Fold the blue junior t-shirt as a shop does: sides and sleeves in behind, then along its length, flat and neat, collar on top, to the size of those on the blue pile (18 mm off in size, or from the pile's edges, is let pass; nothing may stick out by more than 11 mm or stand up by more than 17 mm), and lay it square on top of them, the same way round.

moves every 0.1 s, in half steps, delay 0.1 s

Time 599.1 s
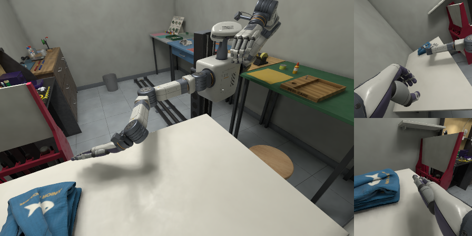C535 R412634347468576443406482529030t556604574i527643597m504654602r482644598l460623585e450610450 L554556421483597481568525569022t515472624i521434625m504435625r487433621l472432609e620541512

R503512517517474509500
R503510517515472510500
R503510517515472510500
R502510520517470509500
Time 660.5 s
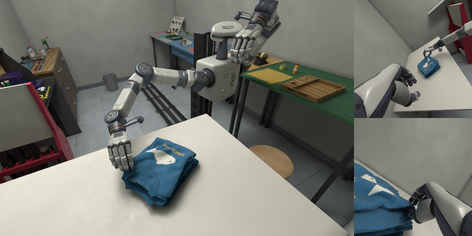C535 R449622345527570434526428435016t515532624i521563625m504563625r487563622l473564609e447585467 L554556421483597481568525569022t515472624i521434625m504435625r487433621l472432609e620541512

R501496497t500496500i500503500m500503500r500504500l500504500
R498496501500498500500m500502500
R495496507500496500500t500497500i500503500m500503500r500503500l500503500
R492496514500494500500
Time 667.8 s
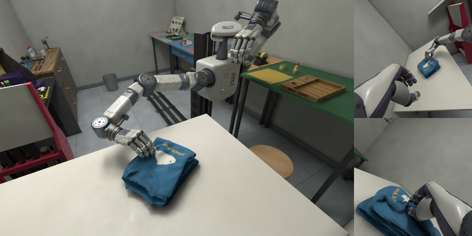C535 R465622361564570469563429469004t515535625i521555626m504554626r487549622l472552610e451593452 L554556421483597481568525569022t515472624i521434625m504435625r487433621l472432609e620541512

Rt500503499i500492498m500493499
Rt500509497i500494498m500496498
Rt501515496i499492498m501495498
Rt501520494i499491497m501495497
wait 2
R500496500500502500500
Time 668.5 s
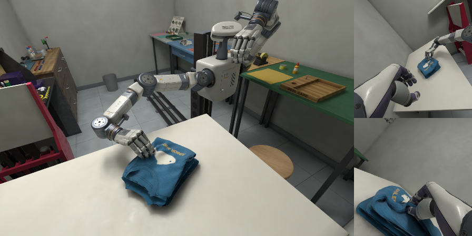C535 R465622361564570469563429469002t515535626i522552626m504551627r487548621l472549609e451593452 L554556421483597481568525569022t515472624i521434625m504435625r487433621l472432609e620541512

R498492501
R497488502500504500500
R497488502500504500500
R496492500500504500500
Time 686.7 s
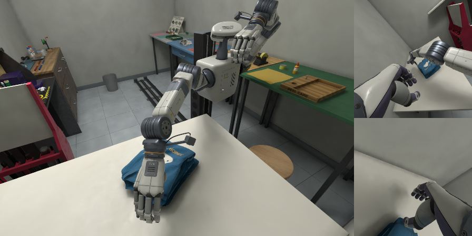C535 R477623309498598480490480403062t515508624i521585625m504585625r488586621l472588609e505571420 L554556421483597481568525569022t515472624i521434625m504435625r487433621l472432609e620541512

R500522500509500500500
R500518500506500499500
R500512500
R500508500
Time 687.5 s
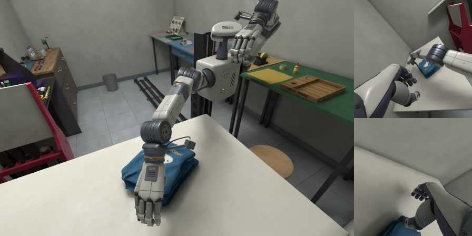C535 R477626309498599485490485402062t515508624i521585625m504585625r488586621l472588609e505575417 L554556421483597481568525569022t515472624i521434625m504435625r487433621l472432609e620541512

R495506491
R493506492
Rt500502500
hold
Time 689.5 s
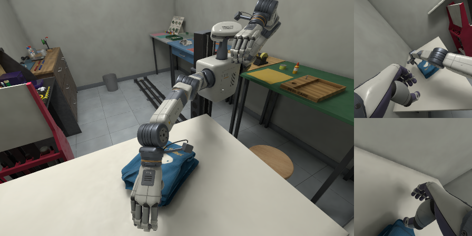C535 R476627306498599485490485402062t515508624i521585625m504585625r488586621l472588609e503582415 L554556421483597481568525569022t515472624i521434625m504435625r487433621l472432609e620541512

R500470500492498502500t500496500i500504500m500504500r500504500l500503499
R500458500489498501500
R501456502491496500500t500495500i500505500m500505500r500505500l500506498
R500456509496492500500m500504500
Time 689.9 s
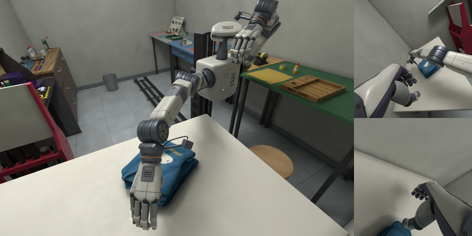C535 R476622306498598481491481402069t515505624i521589625m504589625r488589621l472590609e503578417 L554556421483597481568525569022t515472624i521434625m504435625r487433621l472432609e620541512

R502458520498488501500t500495500i500505500m500505500r500505500l500504498
R503460537502482499500t500496500i500504500m500505500r500504500l500503499
R502462554503476498500t500495500i500505500m500505500r500505500l500504498
R499470567504472500500t500496500i500504500m500504500r500504500l500505498
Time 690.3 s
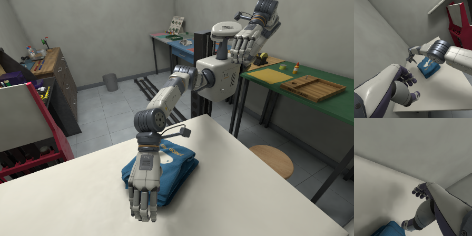C535 R476614309499598479497479402080t515499624i521594625m504594625r488595621l472594608e501571421 L554556421483597481568525569022t515472624i521434625m504435625r487433621l472432609e620541512

R496478571505472502500t500495500i500505500m500505500r500505500l500506497
R498488570505474502500
R497496568504478503500t500496500i500504500m500504500r500504500l499504498
R496500566504480503500m500503500r500503500
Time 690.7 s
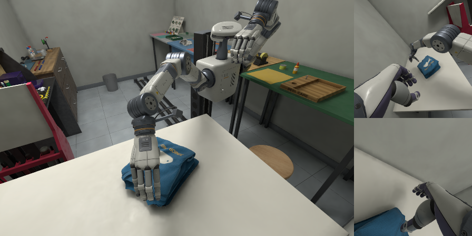C535 R476610322502598481515481403092t515494624i521600625m504600625r488600622l473599605e494559431 L554556421483597481568525569022t515472624i521434625m504435625r487433621l472432609e620541512

R494502567504480503500t500497500i500503500m500504500r500504500l499504498
R492502568504482503500
R492504568504484503500t500498500i500502500m500503500r500502500l500503498
R490504565504484503500m500501500r500501500
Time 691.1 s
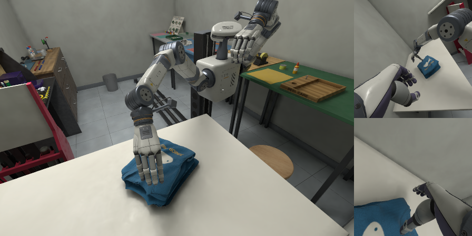C535 R475610335503599483527483405096t515490623i521604625m504604625r487605622l472602604e487552442 L554556421483597481568525569022t515472624i521434625m504435625r487433621l472432609e620541512

R493506561503486501500t500498500m500501500r500502500l500502499
R493508557503488501500r500501500
R492510555504490503500i500501500m500501500r500501500
R492508548502492503500
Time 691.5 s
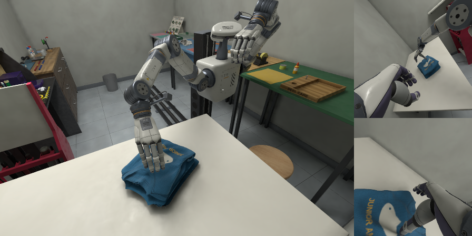C535 R473611347503599485536485408096t515488623i522605624m504605626r487607622l472603603e482548451 L554556421483597481568525569022t515472624i521434625m504435625r487433621l472432609e620541512

R494508542501492502500
R496504525
R497502511
hold
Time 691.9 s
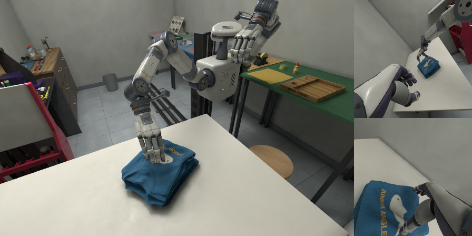C535 R472612355503599486541486410096t515488623i522606624m504606626r487607622l472604602e479547458 L554556421483597481568525569022t515472624i521434625m504435625r487433621l472432609e620541512

hold
hold
Rt505503501i500502499m500501500
Rt534524502i501513494m500509499r500503499
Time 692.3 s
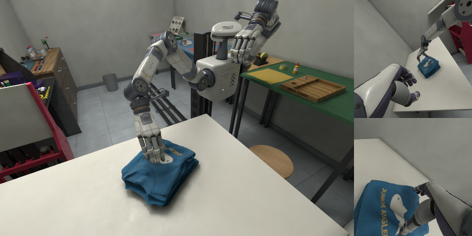C535 R472612355503599486541486410096t515488623i522606624m504606626r487607622l472604602e479546458 L554556421483597481568525569022t515472624i521434625m504435625r487433621l472432609e620541512

Rt557553489i503523488m500521495r499512496l498504497
Rt554580469i505534476m501538483r497525488l495507495
Rt518589453r496528483l491513489
Rt488568460m501521487l490516486
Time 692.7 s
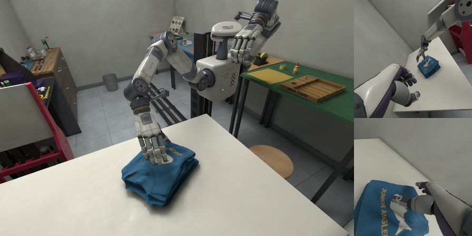C535 R472612355503599486541486410069t577549607i525631610m504636616r486625614l469607601e479546458 L554556421483597481568525569022t515472624i521434625m504435625r487433621l472432609e620541512

Rt479538476m500511490r498511491l493512489
Rt488513492i500505495m500507493r499509492
Rt492505498l499503497
R500506500m500502498l500500499
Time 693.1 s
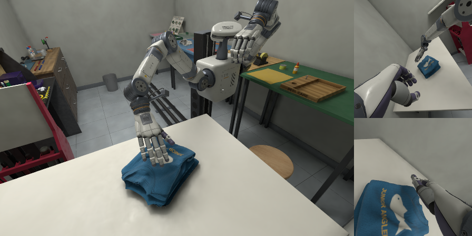C535 R472612355503599486541486410029t561602575i526640602m505652603r483643600l461620589e479546458 L554556421483597481568525569022t515472624i521434625m504435625r487433621l472432609e620541512

R501516502i501503496r499502497
R501526502t498501500i501503496
R498534501l499504495
R498540501i500504495r500501498
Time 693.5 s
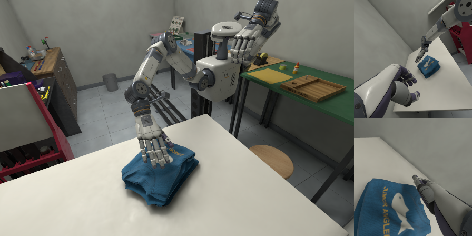C535 R472615355503599486541486410029t556604575i527642599m505653602r482644599l461618591e479547457 L554556421483597481568525569022t515472624i521434625m504435625r487433621l472432609e620541512

R498544501i500502497
R499548503i500502497
R499548503i500502497
R499546503r500503497
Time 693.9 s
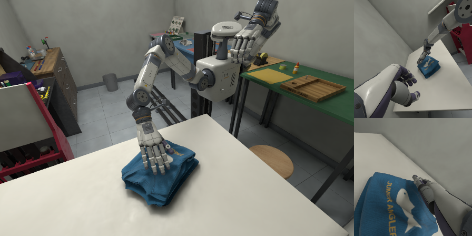C535 R472624355503599486541486410029t556604575i526642599m505653602r482643601l461620588e476550457 L554556421483597481568525569022t515472624i521434625m504435625r487433621l472432609e620541512

R500544500
R500538500r500503497
R501534502i501502497r500502497
R501524502
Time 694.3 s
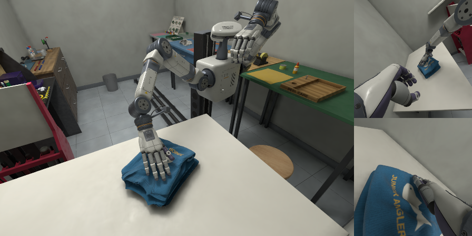C535 R472632355503599486541486410029t556604575i526642599m505653602r482645597l461621588e473553455 L554556421483597481568525569022t515472624i521434625m504435625r487433621l472432609e620541512

hold
Ri500503496r500501498
R500500500r500501498
Rr500502497
Ri500502498r500502497
hold
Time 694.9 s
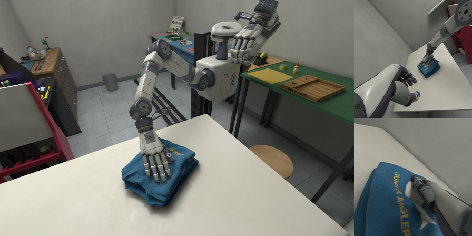C535 R472634356503599486541486410029t555604575i526643598m505653602r483642601l461621588e472554455 L554556421483597481568525569022t515472624i521434625m504435625r487433621l472432609e620541512

R500502500i500502497
R499504498i500502497
R501504497i500501499
R503502494i500499501
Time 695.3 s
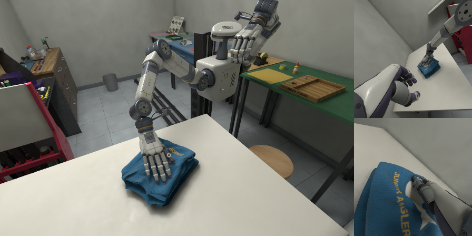C535 R472634356503599486541486410030t555604575i526644596m505653602r483642601l461621588e472554455 L554556421483597481568525569022t515472624i521434625m504435625r487433621l472432609e620541512

R504502491
R505500488i500499501
R505500488
R505500488
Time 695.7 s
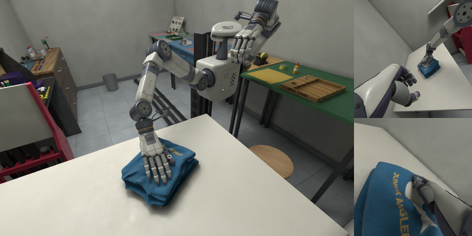C535 R472635354503599486541486410030t555604575i526643597m505653602r483642601l461621588e472555454 L554556421483597481568525569022t515472624i521434625m504435625r487433621l472432609e620541512

R504502491
hold
hold
hold
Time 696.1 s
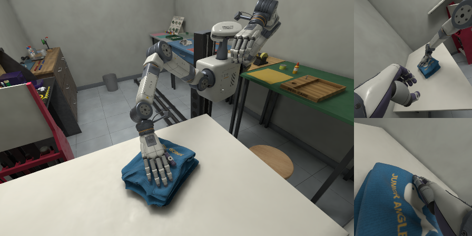C535 R473635352503599486541486410030t555604575i526644596m505653602r483642601l461621588e473556452 L554556421483597481568525569022t515472624i521434625m504435625r487433621l472432609e620541512

hold
R500502500
R499504498
R500504496
R499504494
R501504493
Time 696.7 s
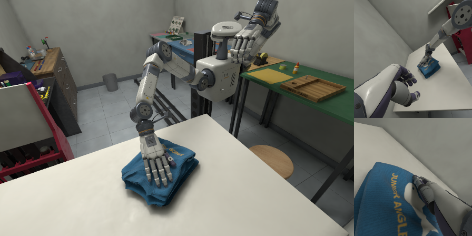C535 R473635352503599486541486410030t555604575i526644596m505653602r483642601l461621588e472556452 L554556421483597481568525569022t515472624i521434625m504435625r487433621l472432609e620541512

R501502493
R500502491
R499500489
R499502489
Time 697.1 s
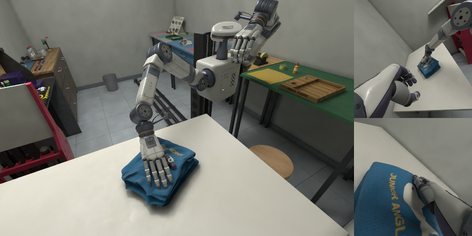C535 R473635351503599486541486410030t555604575i526644596m505653602r483642601l461621588e473557451 L554556421483597481568525569022t515472624i521434625m504435625r487433621l472432609e620541512

R500500491
hold
R500500496
hold
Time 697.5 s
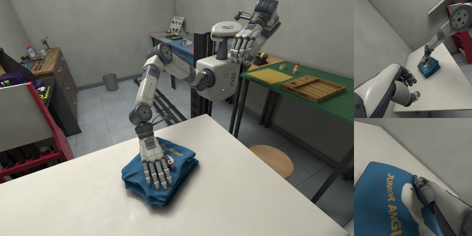C535 R473635349503599486541486410030t555604575i526644596m505653602r483642601l461621588e473557449 L554556421483597481568525569022t515472624i521434625m504435625r487433621l472432609e620541512

Rm499500500
R500500500
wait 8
Rm501500500
hold
hold
hold
R498490501
R498480501501498502500
